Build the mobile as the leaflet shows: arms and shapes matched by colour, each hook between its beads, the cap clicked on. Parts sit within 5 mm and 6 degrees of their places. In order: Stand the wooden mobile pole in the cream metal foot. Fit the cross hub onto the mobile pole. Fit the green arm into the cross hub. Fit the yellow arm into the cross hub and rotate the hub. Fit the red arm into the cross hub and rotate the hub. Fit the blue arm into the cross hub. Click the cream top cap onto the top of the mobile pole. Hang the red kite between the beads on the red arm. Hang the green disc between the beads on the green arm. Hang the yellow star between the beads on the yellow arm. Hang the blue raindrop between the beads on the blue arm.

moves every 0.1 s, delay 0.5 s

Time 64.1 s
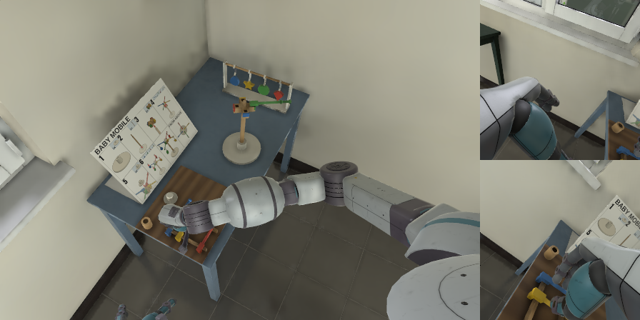C557 R446793365507599513411500546022t521537653i534579654m509580655e578736379 L436762294505572569597481513119t521514652i530370654m506370654e510762164

R498511498499503500500
R497521496499505501500
R498524496499504500500
R499518499e498504495
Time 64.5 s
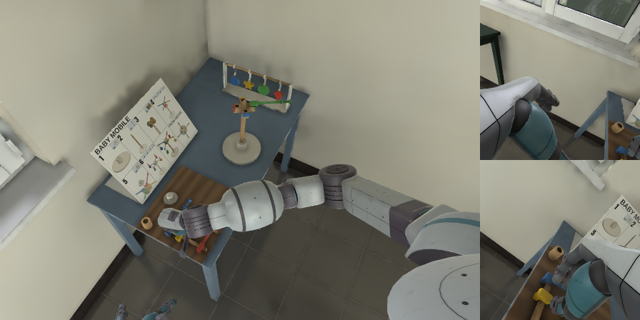C557 R446795364506599513411500545022t521537653i534579654m509580655e578737378 L436762294505572569597481513119t521514652i530370654m506370654e510762164

R499509499
R500504500
hold
hold
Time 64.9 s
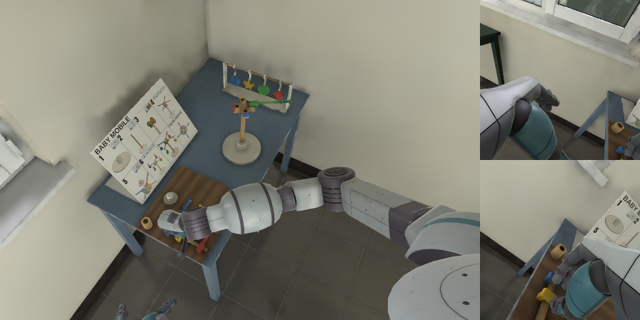C557 R445801362506599511413500549022t521537653i534579654m509580655e577740375 L436762294505572569597480513119t521514652i530370654m506370654e510762164

Rt500501500i499499500m500499500
Rt500504500i499495500m500495500
hold
Rt500504500i500495500m500495500
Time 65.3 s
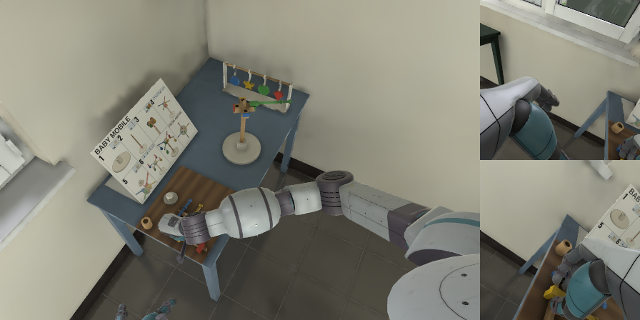C557 R445804362507599511413500550022t521537653i534579654m509579654e577740374 L436762294505572569597481513119t521514652i530370654m506370654e510762164

Rt500503500i500496500m500497500
Rt501505499i500498499m500498499
Rt502517494i499492497m500493496
Rt504528489i498487495m499488494
Rt503525491i498488496
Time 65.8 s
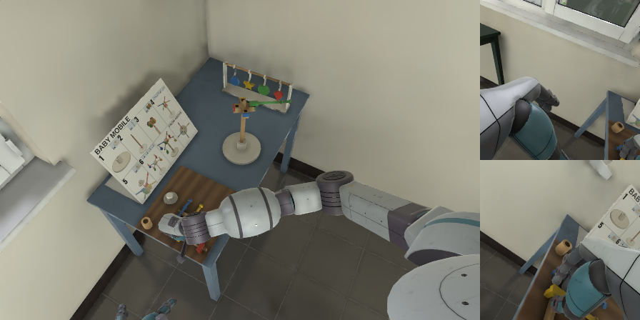C557 R445804362507599511413500550015t521540653i533575655m509575654e577740374 L436762294505572569597481513119t521514652i530370654m506370654e510762164

Ri498487495
hold
hold
R500486500t503522492i498488496
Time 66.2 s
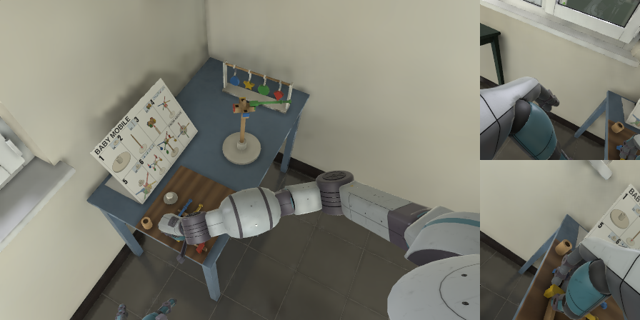C557 R445804362507599511413500550011t521542652i534574654m509573654e577740374 L436762294505572569597481513119t521514652i530370654m506370654e510762164

R500472501
R503460508500499501500i498489496
R507459516500497500500e508481520
R512460528500496500500t502521493m499489496e514477526
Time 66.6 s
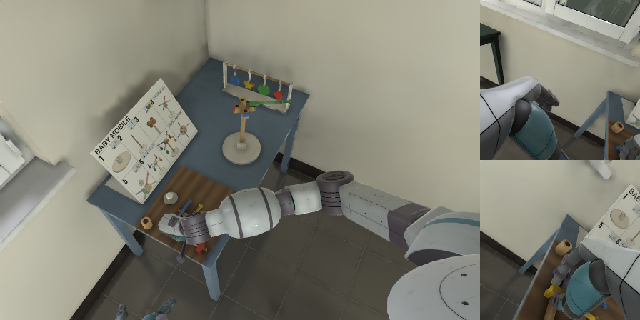C557 R445804362507599511413500550010t521543652i534573654m509573654e577740374 L436762294505572569597481513119t521514652i530370654m506370654e510762164

R515464537500495500500e520476527
R518471542499494499500e524477526
R517470544500494500500t503520493m500490495e524476524
R517471544500494500500i498490496e525476522
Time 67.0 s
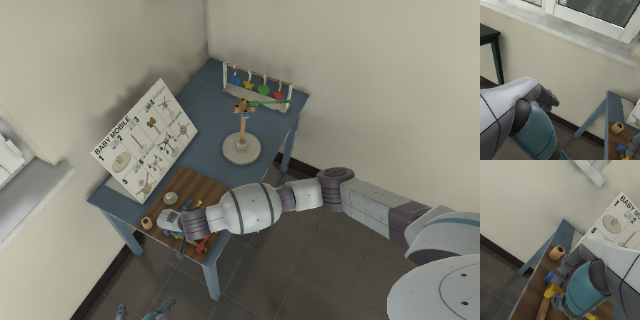C557 R446792364506599511413499549010t521543652i534573654m509573654e579735380 L436762294505572569597480513119t521514652i530370654m506370654e510762164

R518472544499493500500t502519494i498490497e525475521
R519473544499493500500m499491496e525475519
R519474545500493500500e525476518
R518474545500493500500e523476516
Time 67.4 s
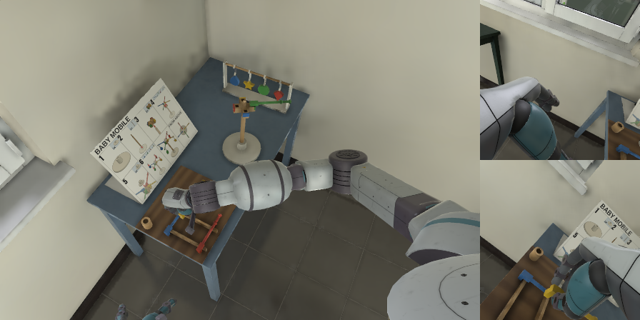C557 R452777380505599512409500542010t521542652i534573654m508573654e588725391 L436762294505572569597481513119t521514652i530370654m506370654e510762164

R518474544500492500500t502518494i498491497e522476514
R518472544500492501500
R519475544499492500500t502517495i499491497m499492497
R519476544499492500500
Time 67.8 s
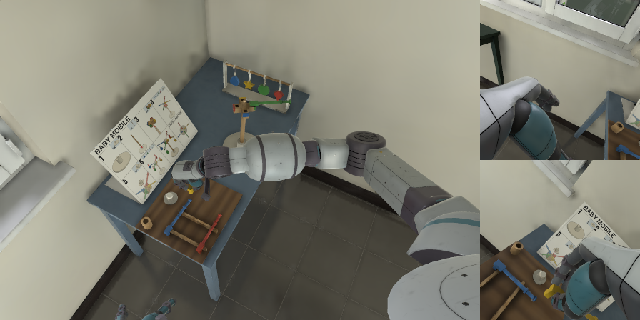C557 R460766399504599513405499532010t521542653i533573654m509573654e599715399 L436762294505572569597481513119t521514652i530370654m506370654e510762164

R519474545500493500500
R519475544500493500500t502516495i498492497m500492496
R519475544500492501500
R521475544500492501500e510482506
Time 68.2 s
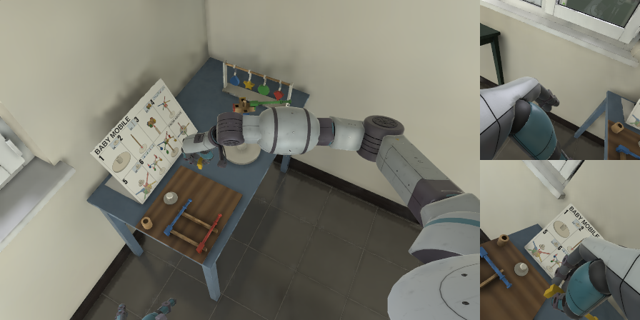C557 R468755418502599514402499521010t521542653i533573654m509573654e608705404 L436762294505572569597481513119t521514652i530370654m506370654e510762164

R522477544500493500500t502515495i499492497m499493497e507482506
R523477544500493500500
R524480544500493500500t502516495
R527482543500493500500t502517494i499491497m500492496
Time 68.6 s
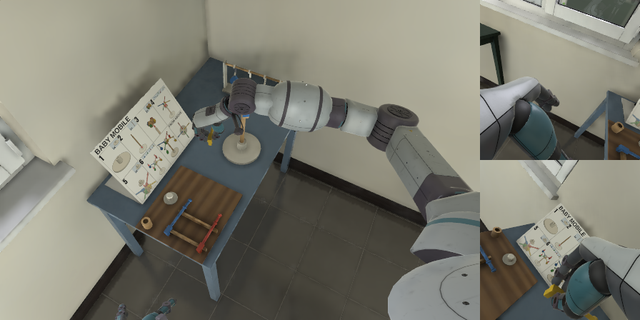C557 R476744437500599513400499510011t521542653i533573654m509573654e614698407 L436762294505572569597481513119t521514652i530370654m506370654e510762164

R530486541500493500500t502518494m500491496
R531492537500494500500
R530497531500495500500t502519494i498490497
R523504521500496500500e506496501
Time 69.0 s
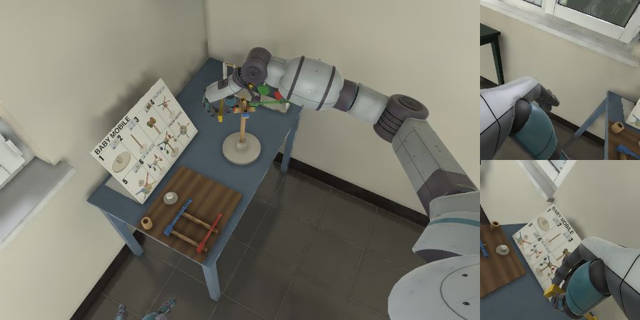C557 R485734456498599513400499498011t521542653i533573654m508573654e616692409 L436762294505572569597480513119t521514652i530370654m506370654e510762164

R515508512
R506506505
R501502501501500499500t502517494i499491497
hold
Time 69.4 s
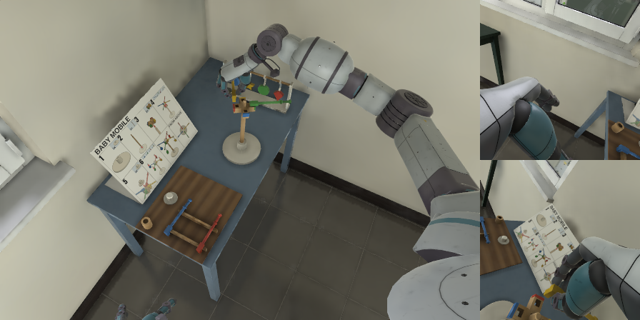C557 R498729472496599513401498488010t521542653i534573654m509573654e618689409 L436762294505572569597481513119t521514652i530370654m506370654e510762164

hold
hold
R501502500500499501500
R501504500500498502500
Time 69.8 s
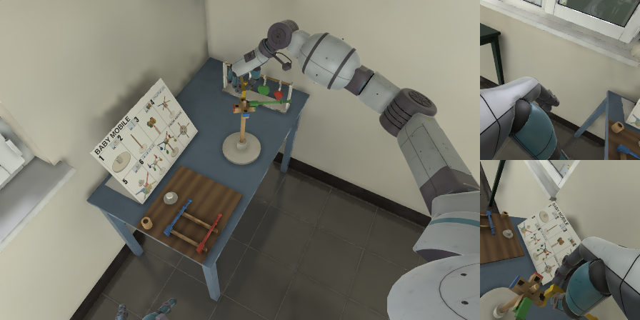C557 R503732477496599513401498486010t521542653i533573654m509573654e619689410 L436762294505572569597481513119t521514652i530370654m506370654e510762164

R502505499501498502500
R501503499501498502500
R501504499501498502500
R501505500500498502500
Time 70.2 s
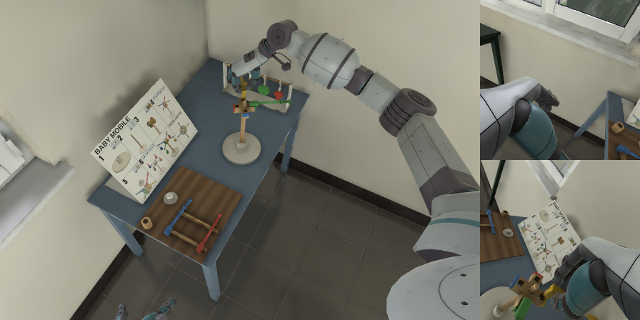C557 R503732477497599513401499485010t521542652i534573654m509573654e619689410 L436762294505572569597481513119t521514652i530370654m506370654e510762164

R501505500
R500504500
R499505500
R499505500
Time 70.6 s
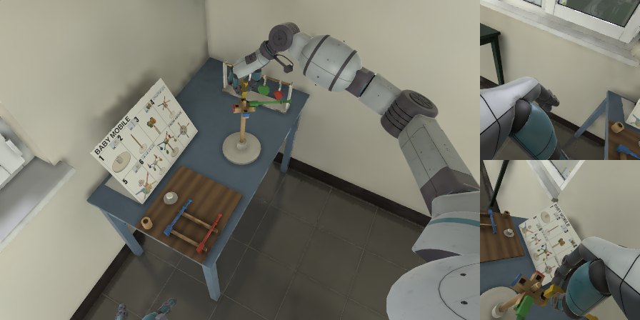C557 R504733477493599514402496482010t521542652i534573654m509573654e621690409 L436762294505572569597481513119t521514652i530370654m506370654e510762164

R499504500
R499504501
R498504502
R498504501
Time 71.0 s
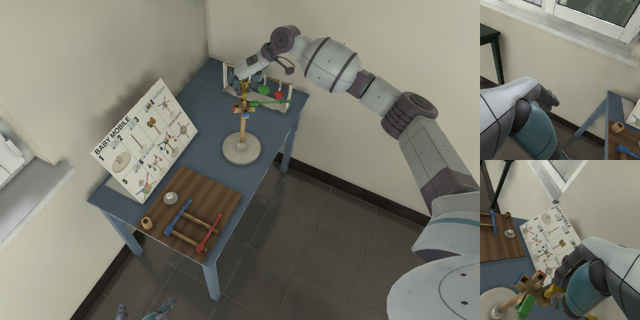C557 R504735477492599514402494481010t521542652i534573654m509573654e621692409 L436762294505572569597481513119t521514652i530370654m506370654e510762164

R499504500
R500505500
R501504500
R501504499
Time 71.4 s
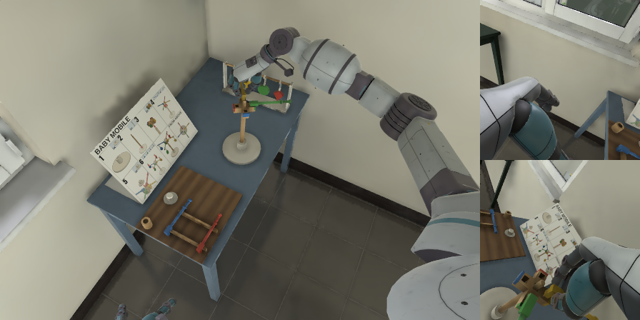C557 R503737477492599514402494481010t521542652i534573654m509573654e620692409 L436762294505572569597481513119t521514652i530370654m506370654e510762164

R500504500
R500505500
R500504500
R500504500
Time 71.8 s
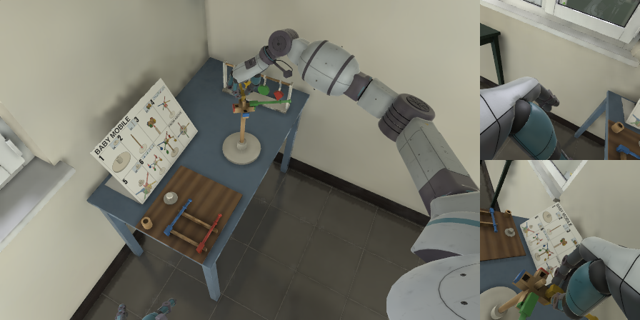C557 R503739477492599514402494481010t521542652i534573654m509573654e620693408 L436762294505572569597481513119t521514652i530370654m506370654e510762164

R499504500
R499504500
R500502500
hold
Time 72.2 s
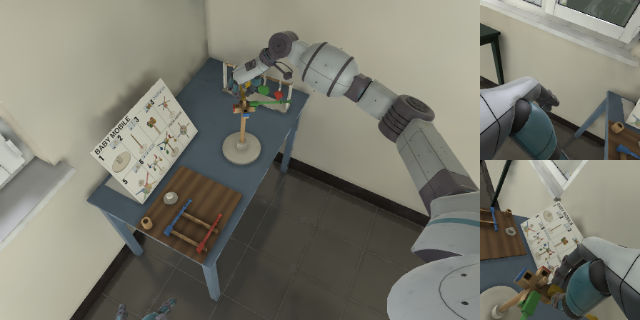C557 R503741477492599514402494481010t521542652i534573654m509573654e620694408 L436762294505572569597481513119t521514652i530370654m506370654e510762164

hold
hold
R501501500500505500500
R503501500500511500500
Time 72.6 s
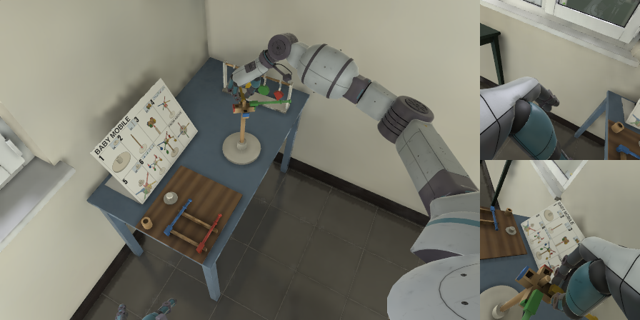C557 R503743477492599514402494481010t521542652i534573654m509573654e620695408 L436762294505572569597481513119t521514652i530370654m506370654e510762164

R504500500501515500500
R505500500501517500500
R505500500500517500500e518494499
R504501499500517501500
R504500499500518500500
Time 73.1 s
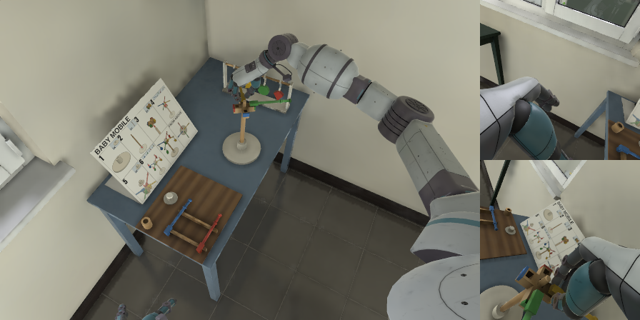C557 R503743477492599514401494486010t521542652i534573654m509573654e622695408 L436762294505572569597480513119t521514652i530370654m506370654e510762164

R504501498500518500500
R504500499501518500500
R504501498501518500500
R504501497500518500500
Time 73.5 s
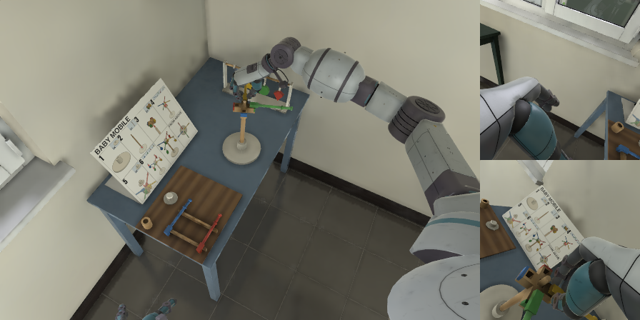C557 R505742477496599516401494511010t521542652i534573654m509573654e629693407 L436762294505572569597481513119t521514652i530370654m506370654e510762164

R504501497500517500500
R503501498500517499500
R503501498500518499500
R503501497501518500500
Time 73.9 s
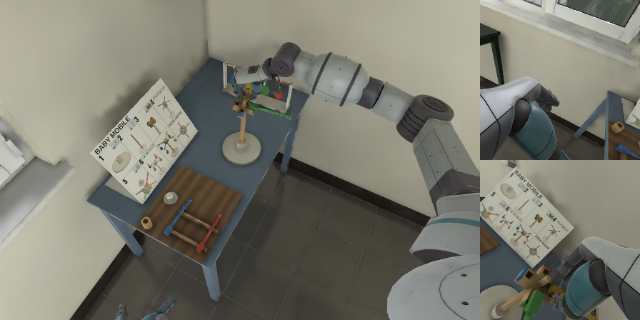C557 R507742477500599517407494537010t521542652i534573654m509573654e633692407 L436762294505572569597481513119t521514652i530370654m506370654e510762164

R503501497501518500500
R502501496500518499500e493501501
R502501496500518499500
R501501496500517499500
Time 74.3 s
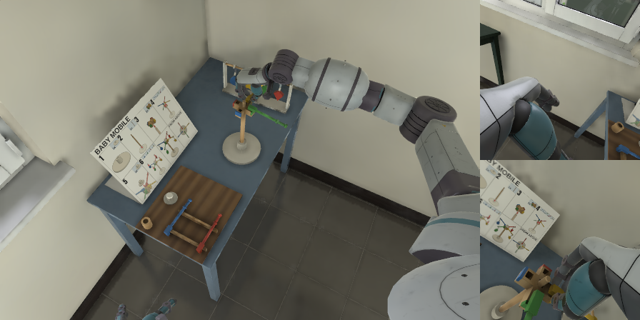C557 R509743475504599515420494559010t521542652i534573654m509573654e634693406 L436762294505572569597481513119t521514652i530370654m506370654e510762164

R501501496500517499500
R501501496500518499500
R501501495500518499500
R501501495500517499500
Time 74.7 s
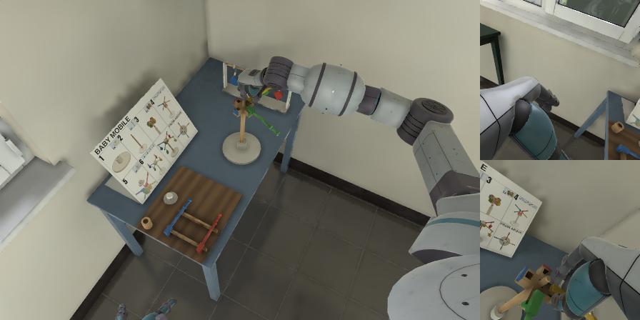C557 R511743474508599514439494579010t521542652i534573654m509573654e632694406 L436762294505572569597481513119t521514652i530370654m506370654e510762164

R500501496500515499500
R499501497500512499500
R500501498500509499500
R500501498500505499500
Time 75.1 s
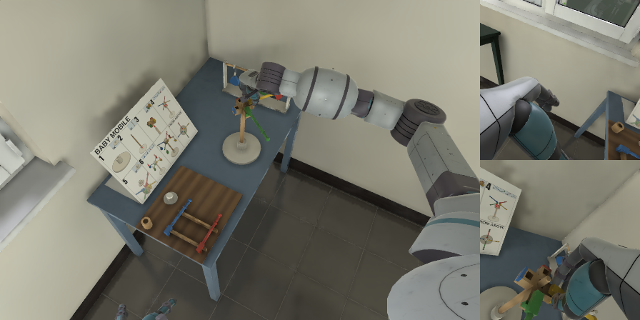C557 R511743472511599511461494592010t521542652i534573654m509573654e627697406 L436762294505572569597481513119t521514652i530370654m506370654e510762164

hold
hold
hold
Rt501509498i499495499m499495498
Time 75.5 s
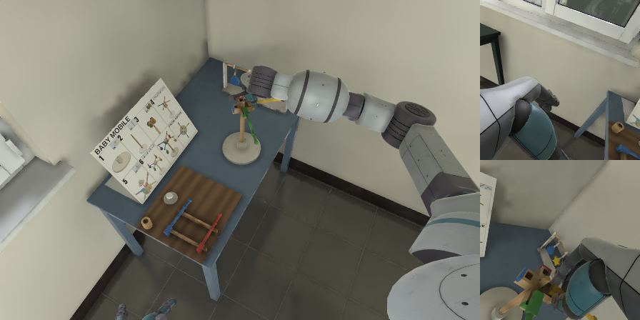C557 R512742471513599509481494598010t521542652i534573654m509573654e622699406 L436762294505572569597481513119t521514652i530370654m506370654e510762164

Rt500499500i500499500m500499500
Ri500501500m500501500
hold
Rt500500499i500502500m500501500
Rm500501500
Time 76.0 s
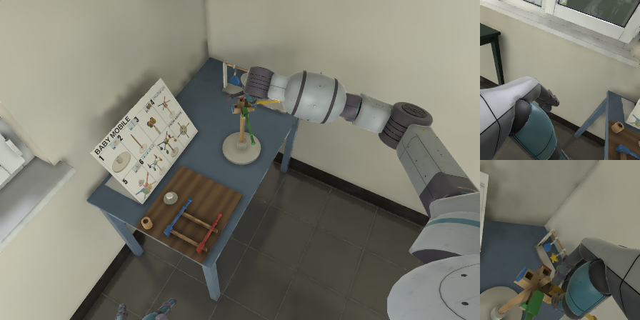C557 R512742470513599509484494598010t521542652i534573654m509573654e621699406 L436762294505572569597481513119t521514652i530370654m506370654e510762164

Rt500497500i500503500m500503500
Rm500504499
Rm500502500
Ri500502500m500502500
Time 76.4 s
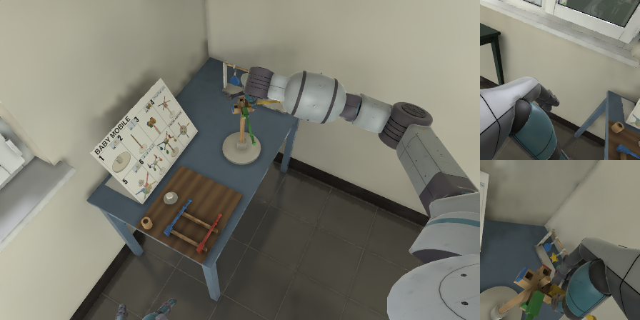C557 R512743470514599509484494598014t521540653i534575655m509575655e621699406 L436762294505572569597481513119t521514652i530370654m506370654e510762164

hold
hold
R500485500t501499501i500501500m500501500
R498472497e499488504
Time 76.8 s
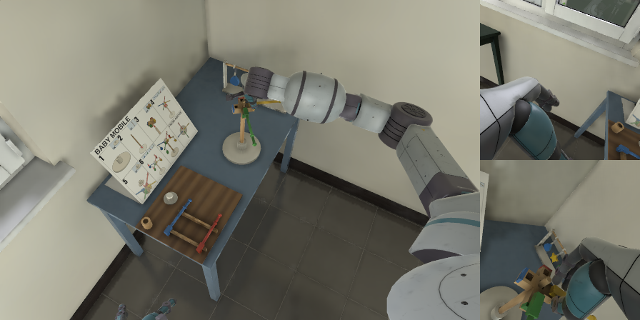C557 R512743470514599509484494598020t521537652i534577655m509578654e621699406 L436762294505572569597481513119t521514652i530370654m506370654e510762164

R492469483500497501500
R485481466500493502500
R481496455502490504500
R480508451504490507500
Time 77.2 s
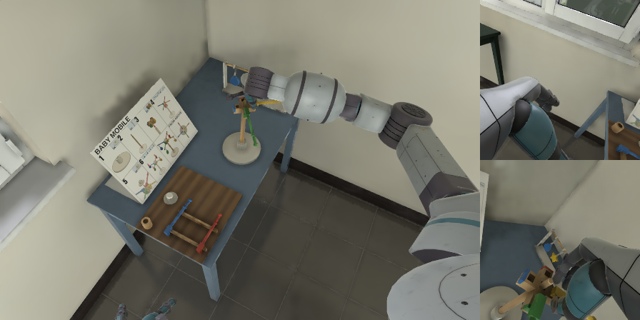C557 R512741470514599508484494598022t521537653i534579655m509579654e621698407 L436762294505572569597480513119t521514652i530370654m506370654e510762164

R480517450505489510500e517513493
R482521451506489512500e520514492
R484523453507489514500e521517490
R484526453508489514500e519521489
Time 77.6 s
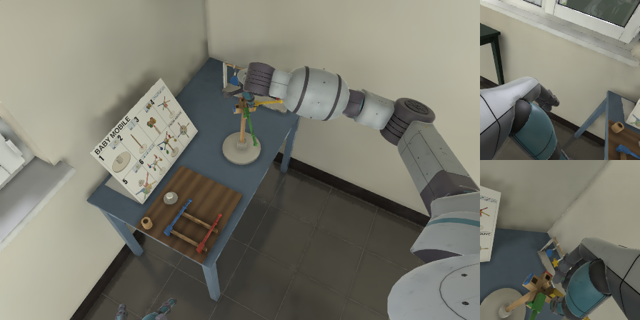C557 R506732458509599511475491597023t521536653i534579655m509580654e622697407 L436762294505572569597480513119t521514652i530370654m506370654e510762164

R484526453509489512500e514521488
R484528452508489510500e509523487
R483529453507489507500e503522488
R483531453506489503500e497522489
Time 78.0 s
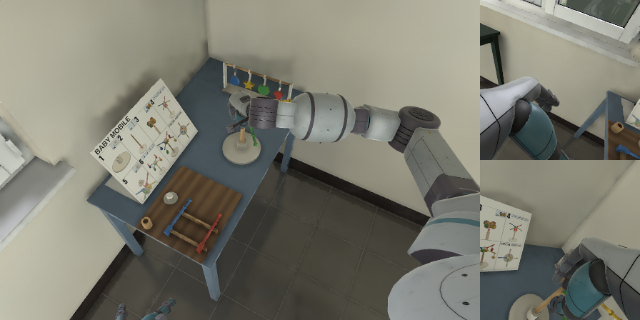C557 R498740438490597521463477590023t522536653i534579655m509580654e630703403 L436762294505572569597480513119t521514652i530370654m506370654e510762164

R483529454504488498500e489519492
R482529455501488493500e483515495
R482530456499488489500e476512497
R481527457497488487500e470510498
